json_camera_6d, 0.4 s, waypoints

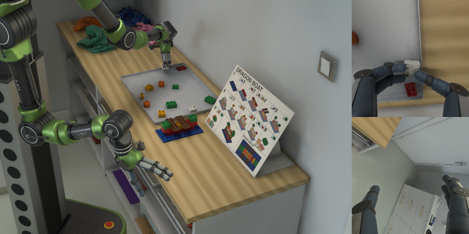R -71 219 1697, 68 72 11, 61 -47 -64, 126, tips 0 -75 146, 12 74 147, -12 74 147. L -56 -272 2722, 0 83 56, -23 -54 81, 15, tips 0 16 129, 12 -16 131, -12 -15 131. Base. Camera 2106, 0 -83 -56
{"right": {"position": [-0.071, 0.219, 1.697], "rotation": [0.413, -0.505, 0.758, 0.605, -0.470, -0.643], "gripper": 0.126, "thumb": [0.000, -0.075, 0.146], "index": [0.012, 0.074, 0.147], "middle": [-0.012, 0.074, 0.147]}, "left": {"position": [-0.056, -0.272, 2.722], "rotation": [-0.974, 0.129, -0.188, -0.228, -0.544, 0.807], "gripper": 0.015, "thumb": [0.000, 0.016, 0.129], "index": [0.012, -0.016, 0.131], "middle": [-0.012, -0.015, 0.131]}, "base": [0.000, 0.000, 0.000]}

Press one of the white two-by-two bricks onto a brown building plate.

{"right": {"position": [-0.071, 0.219, 1.697], "rotation": [0.413, -0.505, 0.758, 0.605, -0.470, -0.643], "gripper": 0.126, "thumb": [0.000, -0.075, 0.146], "index": [0.012, 0.074, 0.147], "middle": [-0.012, 0.074, 0.147]}, "left": {"position": [-0.044, -0.260, 2.637], "rotation": [-0.789, 0.352, -0.503, -0.614, -0.441, 0.654], "gripper": 0.000, "thumb": [0.000, 0.010, 0.126], "index": [0.012, -0.011, 0.129], "middle": [-0.012, -0.010, 0.129]}, "base": [0.000, 0.000, -0.001]}
